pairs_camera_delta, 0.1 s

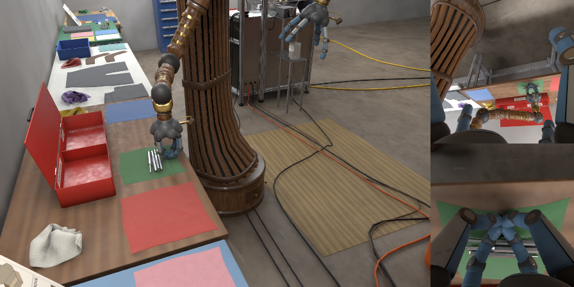R -195 52 1367, 4 86 51, -45 47 -76, 3, tips 0 -13 174, 10 -1 173, 0 10 174, -10 -1 173. L 385 -436 1419, -31 82 47, 70 54 -47, 195, tips 0 110 179, 146 0 157, 0 -110 179, -146 0 157. Base. Camera 1599, -3 -86 -51

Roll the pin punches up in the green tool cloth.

R: position x=-2 y=-5 z=-3 grip=-3 thumb thumb_x=+0 thumb_y=+5 thumb_z=-3 index index_x=-9 index_y=+1 index_z=-5 middle middle_x=+0 middle_y=-10 middle_z=-6 ring ring_x=+9 ring_y=+1 ring_z=-5 | L: thumb thumb_x=+0 thumb_y=+0 thumb_z=+0 index index_x=+0 index_y=+0 index_z=+1
